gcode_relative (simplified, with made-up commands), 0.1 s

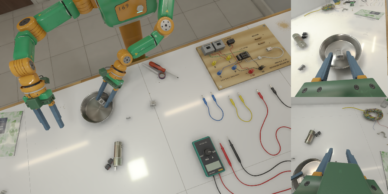R 490 -432 139, 66 -12 -74, -20 -98 -2, 44. L 414 -260 29, 42 -71 -56, -86 -51 0, 45. Camera 720 -94 724, -35 3 -94, 32 94 -9

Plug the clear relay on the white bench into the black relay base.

T2 G91 G1 X-3.5 Y4.0 Z10.4
